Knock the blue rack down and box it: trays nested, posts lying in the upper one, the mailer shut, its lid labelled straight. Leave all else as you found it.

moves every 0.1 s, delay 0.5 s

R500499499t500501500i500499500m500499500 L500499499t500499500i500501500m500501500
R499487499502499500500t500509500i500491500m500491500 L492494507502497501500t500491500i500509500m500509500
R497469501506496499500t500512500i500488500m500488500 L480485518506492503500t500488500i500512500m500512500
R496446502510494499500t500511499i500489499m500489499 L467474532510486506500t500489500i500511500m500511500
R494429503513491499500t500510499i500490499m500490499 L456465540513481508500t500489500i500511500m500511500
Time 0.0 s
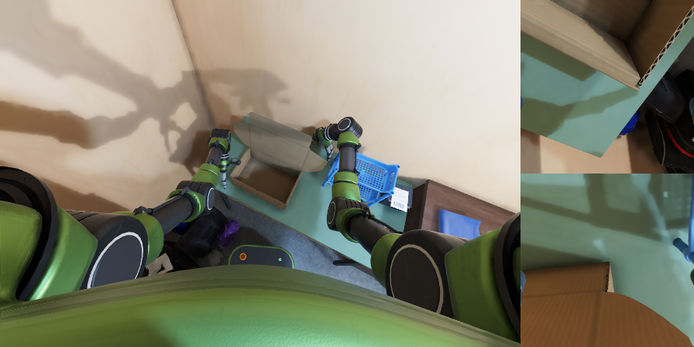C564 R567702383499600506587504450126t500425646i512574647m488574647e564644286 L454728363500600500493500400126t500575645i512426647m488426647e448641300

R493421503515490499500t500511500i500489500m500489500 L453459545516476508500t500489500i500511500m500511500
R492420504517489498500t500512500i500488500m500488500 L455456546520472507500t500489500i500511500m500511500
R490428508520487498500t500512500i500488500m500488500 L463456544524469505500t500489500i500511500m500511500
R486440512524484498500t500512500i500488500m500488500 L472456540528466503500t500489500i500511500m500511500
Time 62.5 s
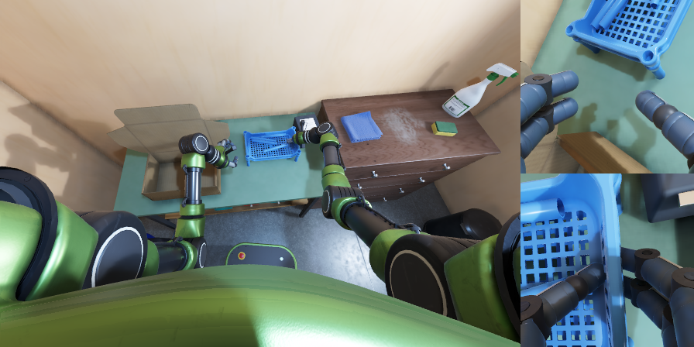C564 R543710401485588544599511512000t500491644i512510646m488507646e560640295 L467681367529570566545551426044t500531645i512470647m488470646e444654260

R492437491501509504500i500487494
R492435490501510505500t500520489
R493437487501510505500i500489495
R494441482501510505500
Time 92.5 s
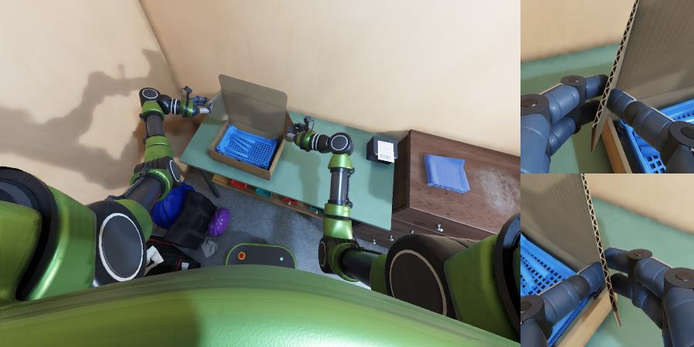C564 R534661383473550582595500531000t500492644i512505646m488508646e556653259 L441662418561547563572500431000t500507644i512494646m488491646e423629313

R471500494503523501500 L516500483501493499500
R468500497503524501500 L519500483501492499500
R468501499504524501500 L520500485501492499500
R471504496505520501500 L516504483502494498500i500517492m500516493
R474509491506515500500i500481492m500485493 L510509480503496497500
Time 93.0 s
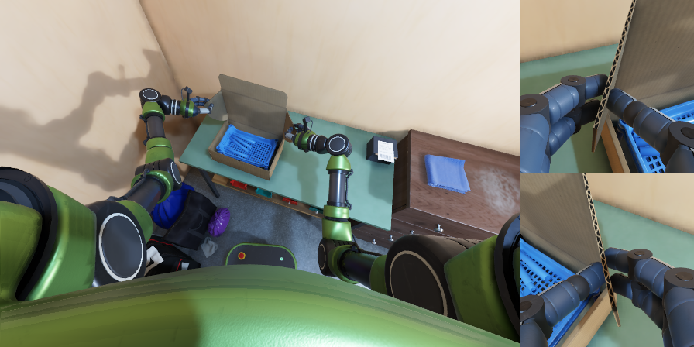C564 R532661383477550584596500526000t500492644i512505646m488507646e555654257 L442662417560547565573500432000t500507644i512494646m488491646e424631311

R478516481507509500500 L501517474505498496500i500519491m500514493
R482523473508504499500 L495524469505499496500
R485529469508501499500 L491530468506500496500
R487533469507499499500 L491534469506501496500i500517493m500513494
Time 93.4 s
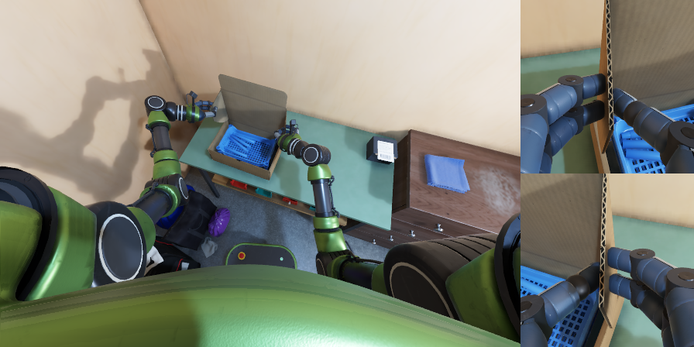C564 R524662383500548588600499500000t500492644i512507646m488506645e554654250 L447662413554546570579500439000t500507644i512492646m488493646e429639302

R489537472507498499500 L491538472506502496500
R490539475507498499500 L492539475506503496500i500518493
R493538479507498499500 L493538480505503496500
R495534484506498499500 L494534485505503496500
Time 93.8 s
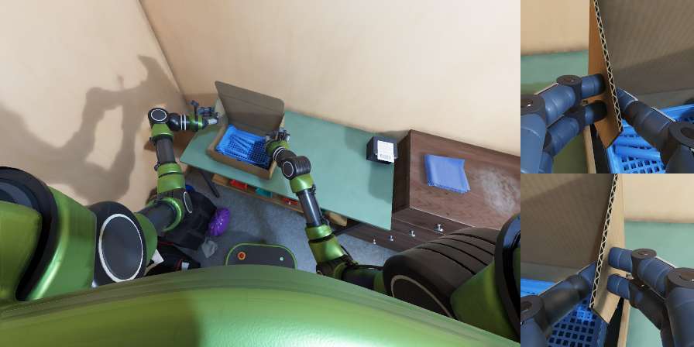C564 R517665379513541590599500486000t500491645i512508646m488505646e555654245 L447665406553541575582500442000t500508645i512492645m488494646e431645292

R498531487505497499500 L495531488504503496500
R499527490504497499500 L496527491504503497500
R500524492504498499500 L497524493503502498500
R501522493503498499500 L498521495502502498500
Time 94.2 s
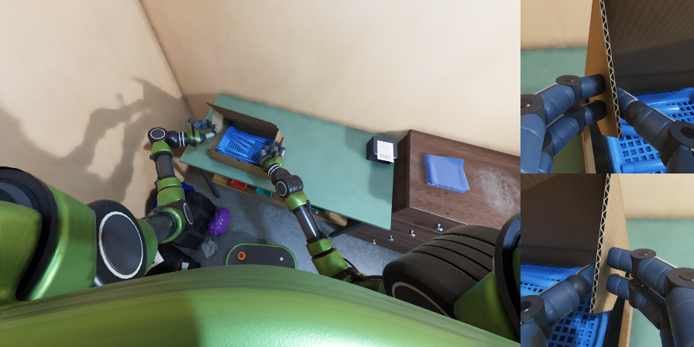C564 R513677369513531594599501486000t500491645i512507646m488505646e559654236 L444677396555531577581500442000t500508645i512491645m488494646e431648285

R501518495502498499500 L499517496501502499500
R501512497501499500500t500521488i500483493m500486493 L500511497
hold
hold
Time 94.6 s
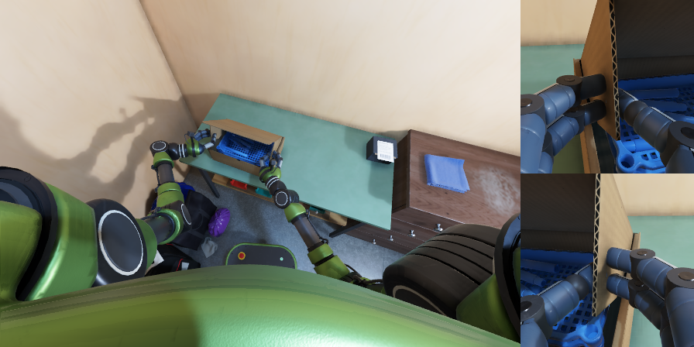C564 R512685365511524596599501488000t500491645i512507645m488505646e561654234 L442685393558524578580500440000t500508645i512492645m488494646e430648285

hold
Lt500479487i500516494m500515492
R500503500
hold
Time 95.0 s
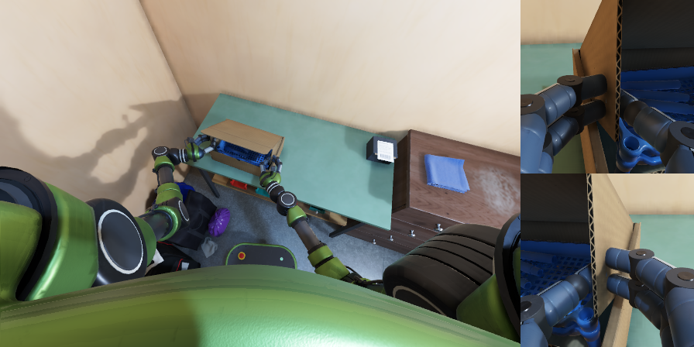C564 R512690363510520597599500489000t500491645i512506645m488505646e561653233 L441690392560520578579500439000t500508645i512493645m488493646e428647287

hold
hold
Rt500516492i500489496m500490495
Rt500505498i500497499m500497499
Rt500499500i500501500m500501500
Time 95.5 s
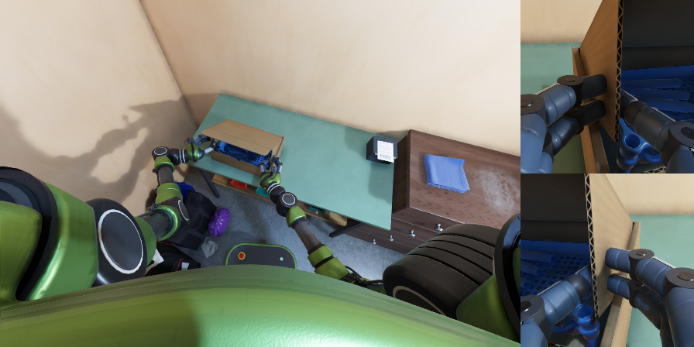C564 R512690363510520597599500489000t500491645i512506645m488505646e561653233 L440691392560520578579500439000t500508645i512493645m488493646e428647287

Rt500498500i500502500m500502500
Rt500497500i500503500m500503500
Rt500496500i500504500m500505500
Rt500492500i500510501m500512500
Ri500511501m500512500 Lt500478487i500515495
Ri500509501m500507500
Ri500503500m500502500
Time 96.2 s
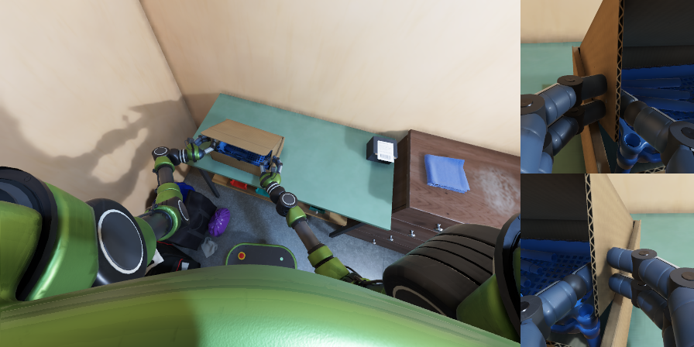C564 R512691363510521597599500490003t500488645i512509645m488508646e561653233 L441691391560520578579500439000t500508645i512493645m488493646e428647287

hold
Ri500499500
hold
hold
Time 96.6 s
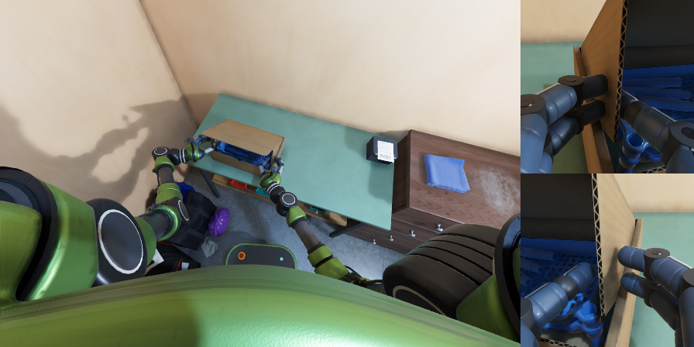C564 R512691363510521597599500490020t500481645i512518646m488519646e561653233 L441691391560520578579500439000t500508645i512493645m488493646e428647287

R501499496
R500498486 L501501499
R498497475
R498496467
R499495466500499500500
R502494469499497500500
R505494473499496500500
R507494476498495500500 L501502499i500513495m500516492
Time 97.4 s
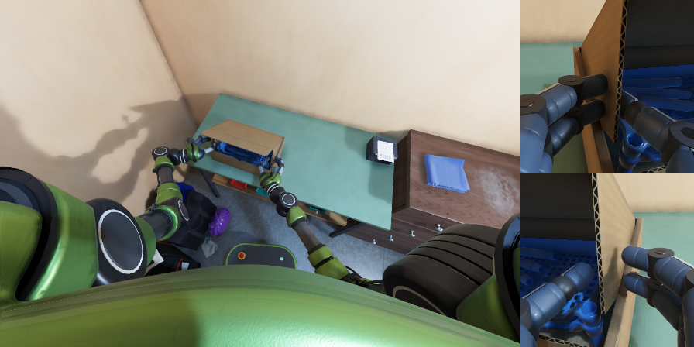C564 R512691361510521597599500490022t500480645i512519646m488520646e562653231 L441691391560520578579500439000t500508645i512493645m488493646e428647287

R508493477497494500500
R514487480496490499500
R524481484494483497500 L501502499
R533476488491478496500t500497500i500502500m500502500
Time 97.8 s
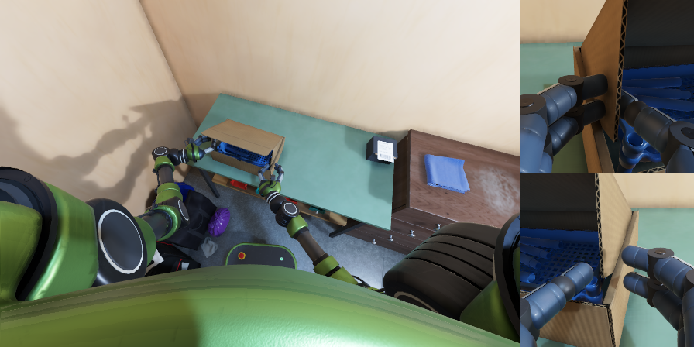C564 R511689351508522597600500491022t500480645i512519646m488520646e568651224 L441691392560520578579500439000t500508645i512493645m488493646e428647287

R533464494493473489500t500489500i500510500m500510500 L501503499
R528448500497469482500t500481500i500518500m500518500
R523434507503467475500t500476500i500524500m500524500 L501504499
R520426512506466471500t500477500i500524500m500524500 L501504498
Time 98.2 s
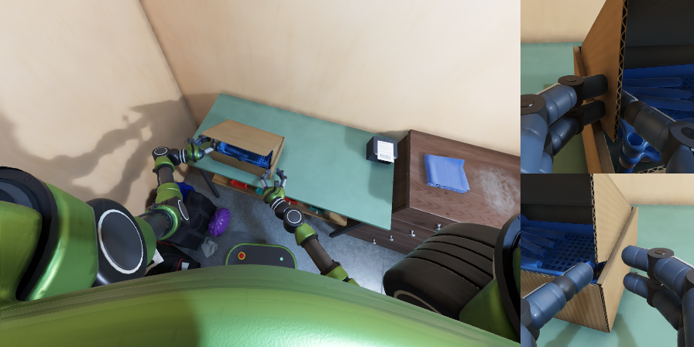C564 R513687345502524597600500498022t500480645i512519646m488520646e570649218 L441691392560520578579500439000t500508645i512493645m488493646e428647287

R516425515508466470500i500516500m500516500 L501504498
R511427518508466470500 L501504498
R497440524507469473500
R480457531507473477500
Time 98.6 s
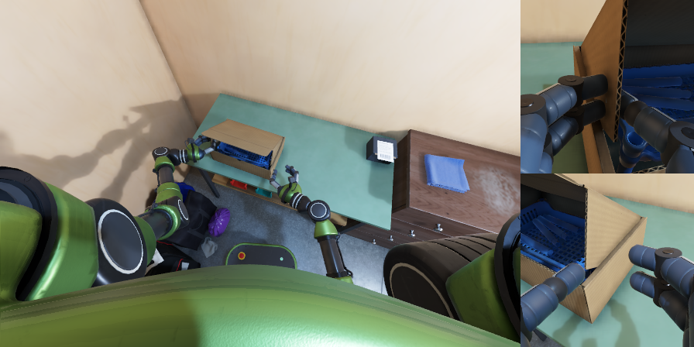C564 R522676343478531592596492526041t500470646i512528647m488528647e557647210 L441691392560520578579500439000t500508645i512493645m488493646e428647288

R461477540506478481500 L501502499i500512496
R447492546505481484500
R442500546504484487500
R445503542503486489500
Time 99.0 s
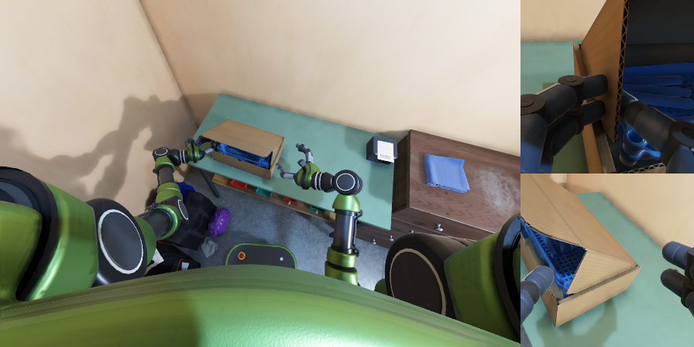C564 R526651348453536581569458559086t500448646i512551647m488551647e553654237 L441692391560520578579500439000t500508645i512493645m488493646e428646288

R459503530503490492500
R476501517
hold
hold
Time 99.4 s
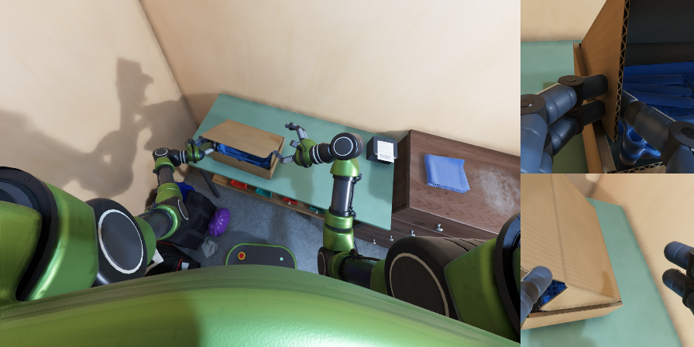C564 R517644358444543571544443569087t500448646i512551647m488551647e555654256 L440692391560520578579500439000t500508645i512493645m488493646e428646287

hold
hold
hold
hold
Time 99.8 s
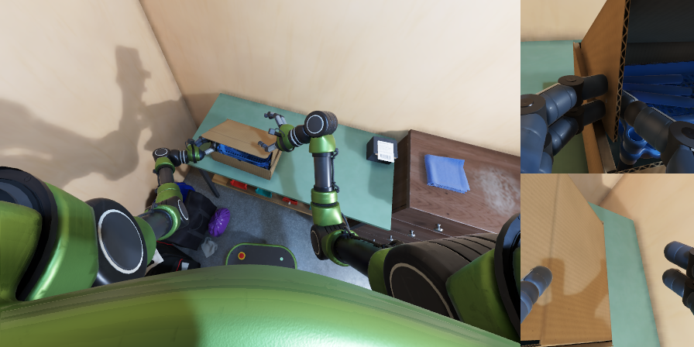C564 R502645369440547565529437572087t500448646i512551647m488551647e551651271 L441692391560520578579500439000t500508645i512493645m488493646e428647287

R501500500
Lt500477486i500511497m500517491
hold
R501500499
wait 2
R500508494
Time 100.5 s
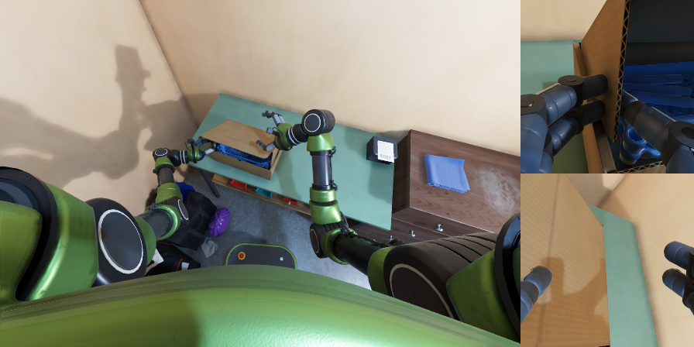C564 R501645370440546565529436572087t500448646i512551647m488551647e551651272 L441692391560520578579500439000t500508645i512493645m488493646e428646287

R499517490499500501500
R498528486495500502500
R498534486490499504500
R498538489485499506500
R499540494481500508500
R501542499480500508500
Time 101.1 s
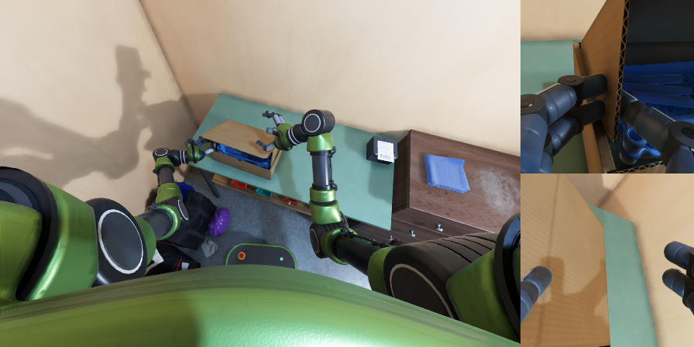C564 R501646369440546565529436572087t500448646i512551647m488551647e551651270 L441692391560520578579500439000t500508645i512493645m488493646e428647287

R503543504479500508500t500497500
R505543509481500507500t500495500
R506540512483500506500t500502500i500497500m500496500
R506532511489500503500t500503500i500496500
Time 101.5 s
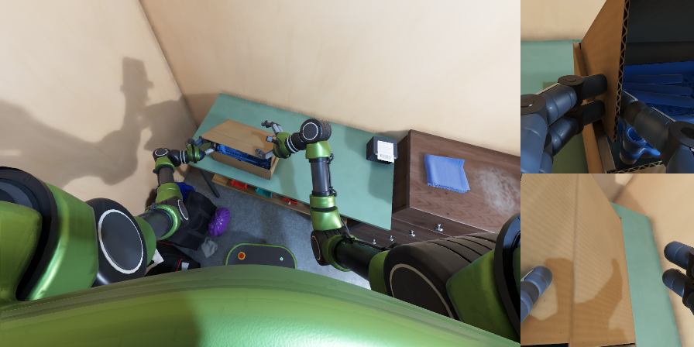C564 R500657365437551559531446578085t500449646i512551647m488551647e552652267 L441693391560521578579500439000t500508645i512493645m488493646e428646287

R505524508t500505500i500492500m500492500
R504516506502500498500t500505500i500496500m500495500
R504512505507501496500t500499500i500495500m500495500
R504512506511501494500t500500501i500495500m500495500
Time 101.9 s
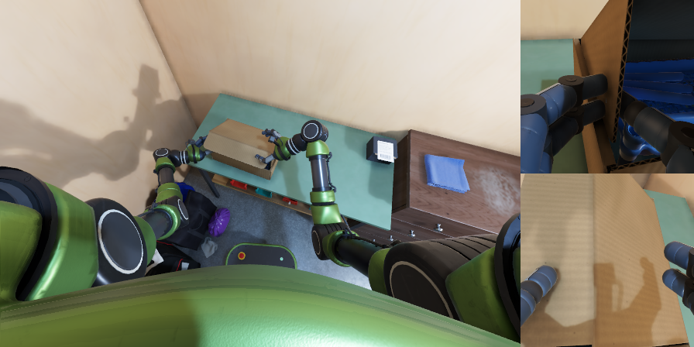C564 R501670367432556547535469588083t500451646i512551647m488551647e552650273 L441693391560520578579500439000t500508645i512493645m488493646e428646287

R503508506513501494500m500495500 L500499499
R503505504513501494500i500495500m500496500
R502506502511501495500t500507500m500497500
R502506503509501496500
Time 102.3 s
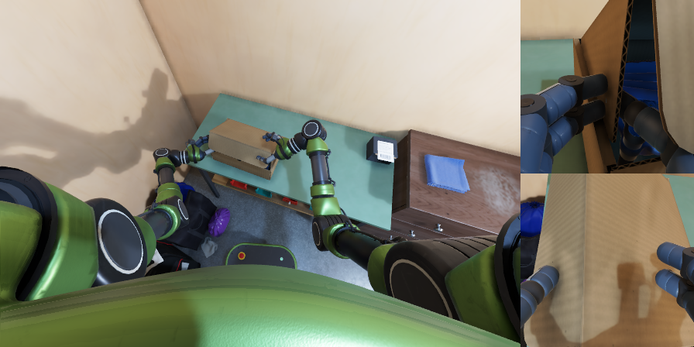C564 R502675369430557542535476591074t500453645i512545647m488545647e553649276 L441693391560520578579500439000t500508645i512493645m488493646e428646288

hold
R501504502m500496499
hold
hold
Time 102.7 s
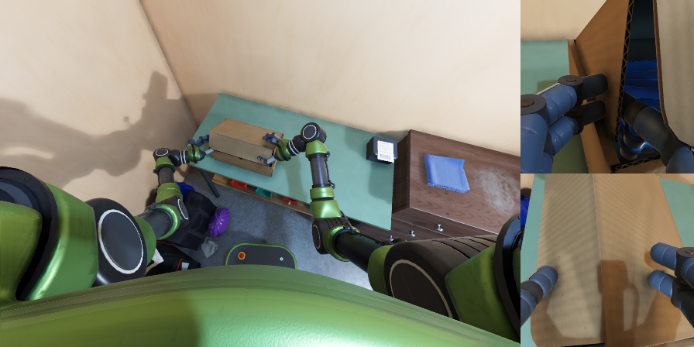C564 R502677371433556548534465587071t500452645i512540647m488540647e553650273 L441693391559520578579501439000t500508645i512493645m488493646e428646287

R501502502499500499500t500502501m500497500
R502500503497499500500t500501500m500499500
R502497504495497501500t500499500i500501500m500501500
R502495504494497502500t500498500i500503500m500502500
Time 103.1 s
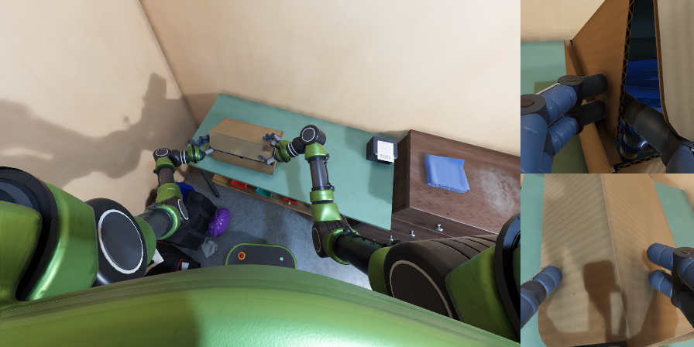C564 R503678371434554552533459585066t500456645i512538647m488540647e553651272 L441693391559520578580501439000t500508645i512493645m488493646e428646287

R502493504493496503500t500497500i500504500m500504500
R502492503492496503500t500496500i500505500m500505500
R502492503493496502500t500492500i500511500m500510500
R502493502494497502500t500492501
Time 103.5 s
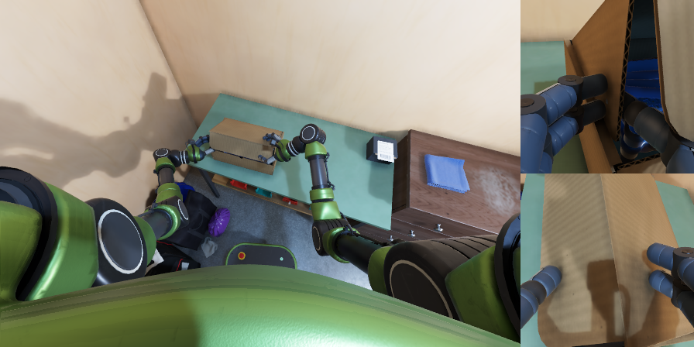C564 R503678372433556549532462587067t500455645i512538647m488540646e553650274 L441693391559520578580501439000t500508645i512492645m488493646e428646287

R501495501496498501500
R501497500
hold
hold
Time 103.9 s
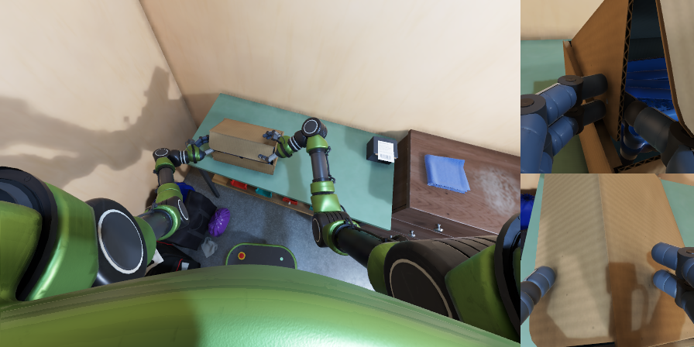C564 R503676372430557542530470591077t500450645i512543647m488544646e553649278 L441693391559520578579500439000t500508645i512492645m488493646e428647287

Rt500501500
Rt500502500
R502502502500499500500t500508500i500496500m500495500
R503505506499498500500t500511500
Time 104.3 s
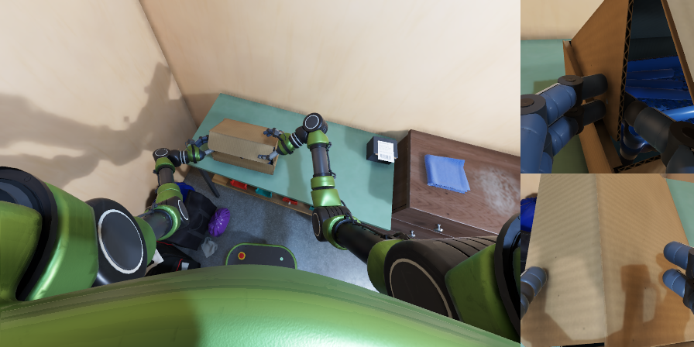C564 R503674373428558538528475593091t500443646i512551647m488551646e553647282 L441693391559521578579500439000t500508645i512492645m488493646e428647287

R504508508t500505500i500496500m500495500
R504508508501499500500t500505500i500496500m500496500
R503508506504500499500t500506500i500496500m500495500
R502506504507500498500t500501500i500496500m500495500
R502505503509500497500i500495499m500495500
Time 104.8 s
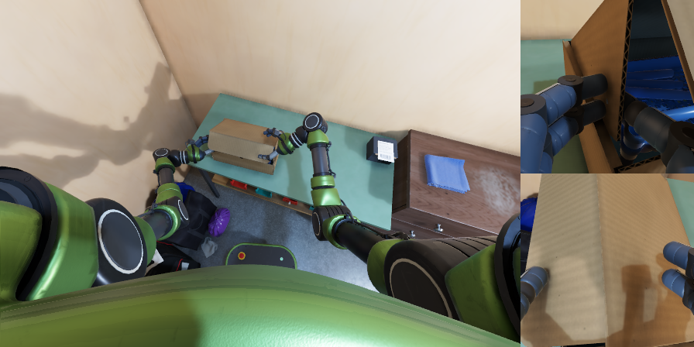C564 R503675373427558536527476593084t500447645i512548647m488548646e553646283 L441693391559521578579500439000t500508645i512492645m488493646e428647287

R502504503511500497500m500501500
R502504503512500496500i500495500m500501500
R502504503511500496500t500508500m500495500
R502504503509501497500t500509501
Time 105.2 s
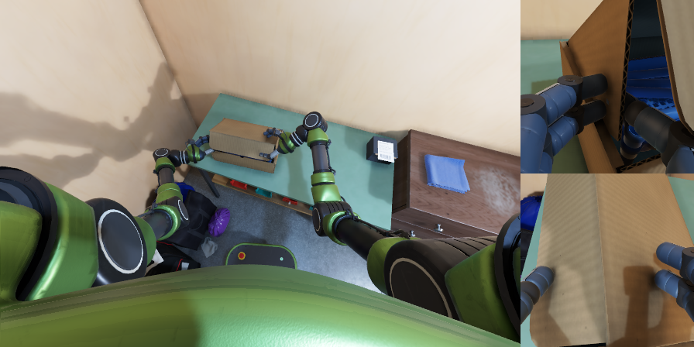C564 R504677375427558537526474593077t500450645i512544647m488543646e553646285 L441693391559520578580500439000t500508645i512492645m488493646e428647287

Rm500495500
R501502502504501499500
hold
hold
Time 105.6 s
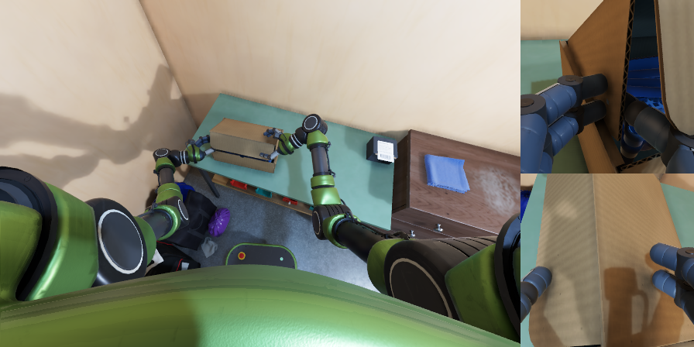C564 R504678377429556543525463590074t500449645i512539646m488542646e553647282 L441693391559520578580500439000t500508645i512492645m488493646e428647287

hold
R501502501500499500500t500503500 L500499498501501500500t500475485i500511497m500516492
R501502502498499500500t500501500m500499500 L500499498504501500500
R501502503496498501500t500499500i500501500m500501500 L500500498506502499500
